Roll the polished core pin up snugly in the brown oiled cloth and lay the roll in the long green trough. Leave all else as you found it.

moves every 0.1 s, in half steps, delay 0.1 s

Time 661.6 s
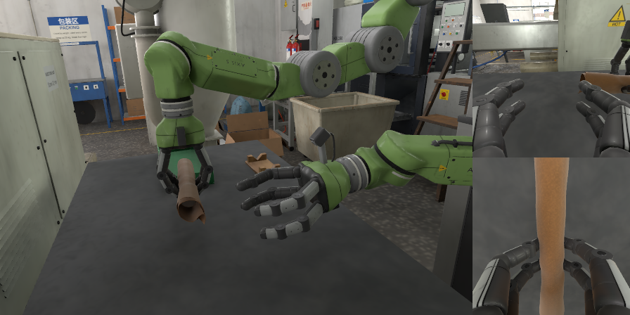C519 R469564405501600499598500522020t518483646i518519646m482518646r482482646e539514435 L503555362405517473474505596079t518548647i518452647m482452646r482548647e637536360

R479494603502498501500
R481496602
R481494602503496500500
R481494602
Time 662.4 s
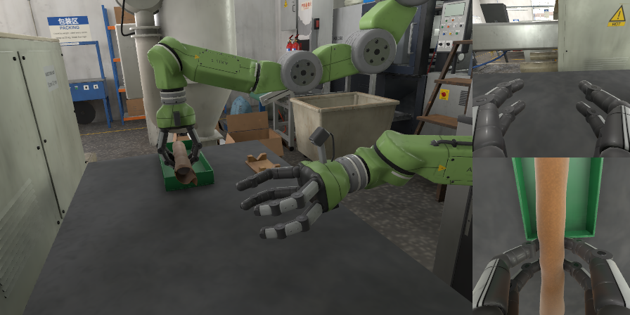C519 R459565448501600499597500525020t518483646i518519646m482518646r482482646e535513454 L503555362405517473474505596079t518548647i518452647m482452646r482548647e637536360

R482492600
R481492602502498501500 L504498498
R481492595502496501500
R484492584
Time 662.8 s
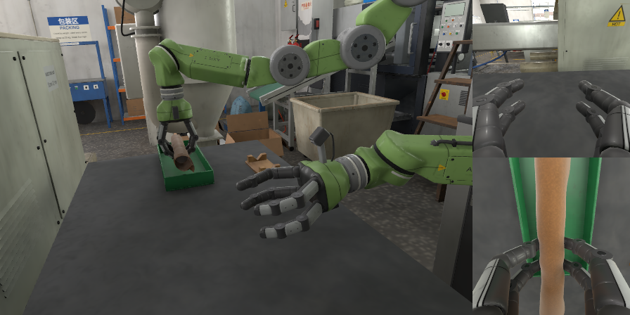C519 R454565469501600499596500527020t518483646i518519646m482518646r482482646e531509464 L503555362405517473474505596079t518548647i518452647m482452646r482548647e637536360

R488492567
R492490545
R499490524502498501500
R501490508
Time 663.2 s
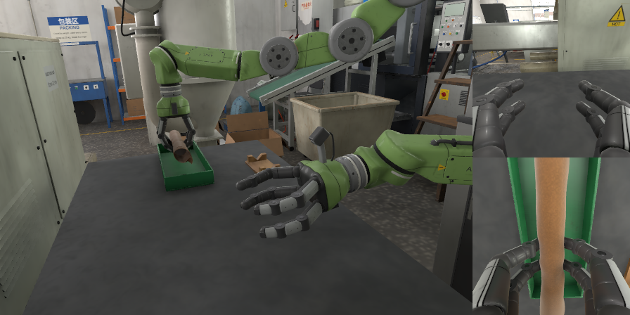C519 R450566484501600499596499528020t518483646i518519646m482518646r482482646e527504471 L503555362405517473474505596079t518548647i518452647m482452646r482548647e637536360

hold
hold
R504490498
hold
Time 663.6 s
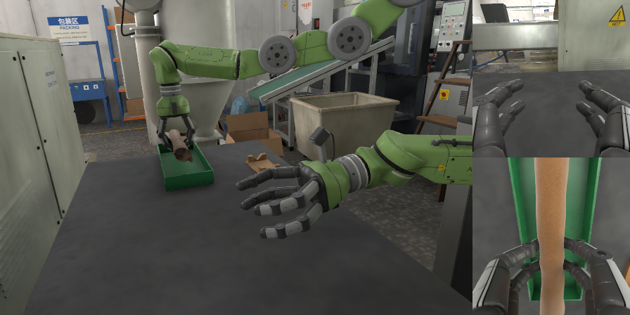C519 R450566486501600500596500529020t518483646i518519646m482518646r482482646e526504472 L503555362405517473474505596079t518548647i518452647m482452646r482548647e637536360

hold
R502500497
R504510495
R504524495502500501500
R504532495
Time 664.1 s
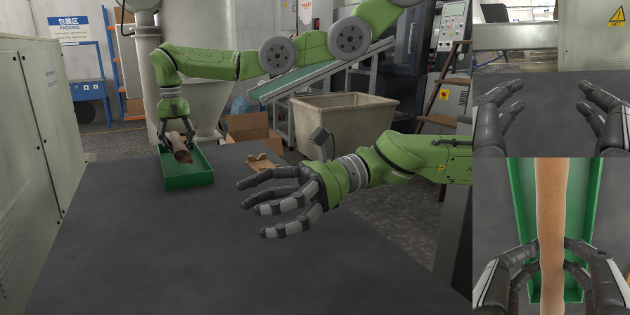C519 R450567486501600500596500529020t518483646i518519646m482518646r482482646e526504472 L503555362405517473474505596079t518548647i518452647m482452646r482548647e637536360

R508532496
R511524499
R512518502
R512514502
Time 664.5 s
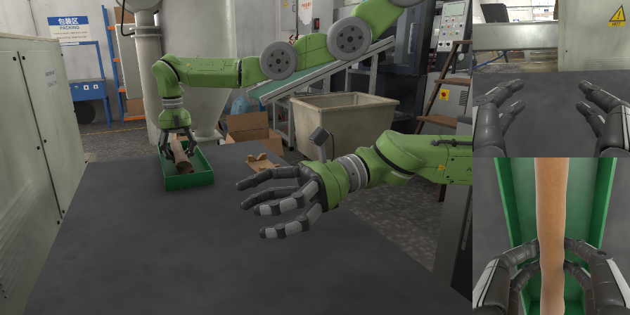C519 R450575485500600500596500529020t518483646i518519646m482518646r482482646e527508472 L503555362405517473474505596079t518548647i518452647m482452646r482548647e637536360

R508508499
R506508499
R502502497t500522489i500467483m500468483r500531484
Rt500506497i500487495m500488495r500511496
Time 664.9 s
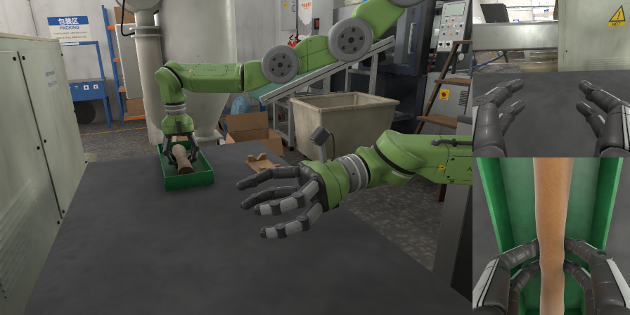C519 R452579486500600500596500529020t518483646i518519646m482518646r482482646e528510472 L503555362405517473474505596079t518548647i518452647m482452646r482548647e637536360

R504492498t500491500i500506500m500507500r500493500
Rt500488500i500510500m500511500r500489500
Rt500489500i500511500m500512500r500488500
Rt500494500m500507500r500493500
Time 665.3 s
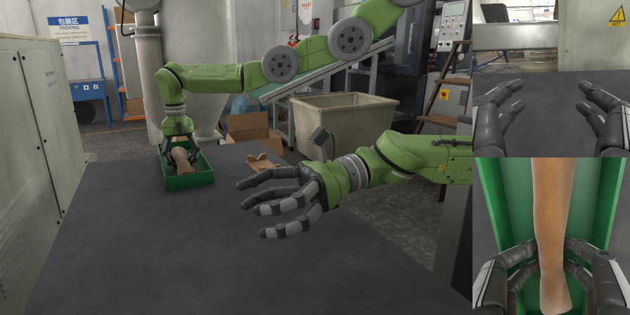C519 R451579486500600500596500529032t518475646i518524646m482524646r482477646e528510472 L503555362405517473474505596079t518548647i518452647m482452646r482548647e637536360

Rt500499500i500502500m500502500r500498500
Rt500499500
Rt500505499i500492499m500493499r500507499
Rt500509498i500486497m500486497r500514497
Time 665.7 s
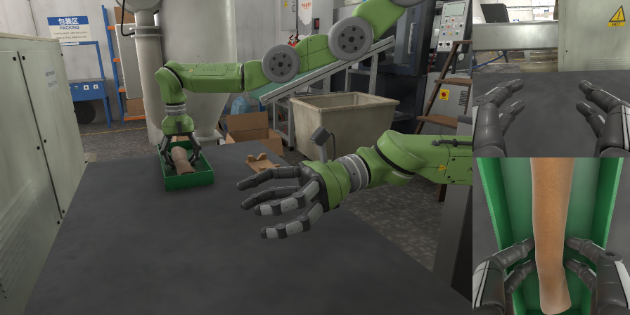C519 R452579486500600500596500529044t518470646i518530646m482530646r482470646e528509472 L503555362405517473474505596079t518548647i518452647m482452646r482548647e637536360

R504498498t500512497i500482495m500482495r500517495
Rt500508499i500490498m500489498r500510498
Rt500503500i500495499m500495499r500506499
Rt500497502i500503502m500503502r500498502
